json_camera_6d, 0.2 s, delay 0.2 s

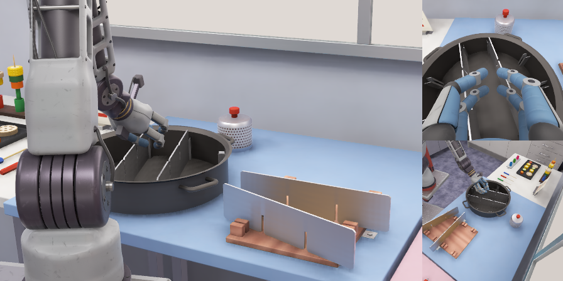R -133 -11 1594, 36 38 86, 90 10 -42, 15, tips 19 -15 146, 18 15 147, -18 15 146, -18 -15 146. Base. Camera 656, -3 -94 -34
{"arm": {"position": [-0.133, -0.011, 1.594], "rotation": [0.245, -0.921, 0.302, 0.901, 0.102, -0.421], "gripper": 0.015, "thumb": [0.019, -0.015, 0.146], "index": [0.018, 0.015, 0.147], "middle": [-0.018, 0.015, 0.146], "ring": [-0.018, -0.015, 0.146]}, "base": [0.000, 0.000, 0.000]}

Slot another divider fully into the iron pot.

{"arm": {"position": [-0.066, -0.001, 1.555], "rotation": [0.421, -0.884, 0.202, 0.724, 0.193, -0.663], "gripper": 0.015, "thumb": [0.019, -0.016, 0.146], "index": [0.018, 0.015, 0.146], "middle": [-0.018, 0.015, 0.147], "ring": [-0.018, -0.015, 0.146]}, "base": [0.000, 0.000, 0.000]}
